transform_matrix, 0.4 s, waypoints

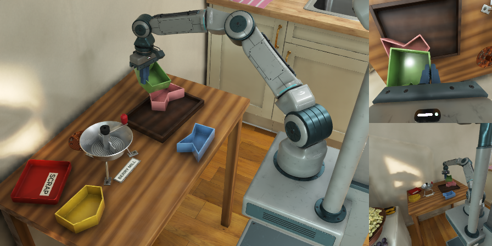R 706 -86 135, 2 8 -100, 19 98 8, 4. Base. Camera -60 1025 1051, 36 -67 -65, -88 -47 0
matrix: -0.981 0.193 0.016 0.706 0.194 0.978 0.080 -0.086 -0.001 0.082 -0.997 0.135; gripper: 0.004
base: 0.000 0.000 0.000

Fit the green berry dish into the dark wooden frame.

matrix: -0.797 0.604 0.007 0.687 0.596 0.783 0.178 -0.058 0.102 0.146 -0.984 0.136; gripper: 0.000
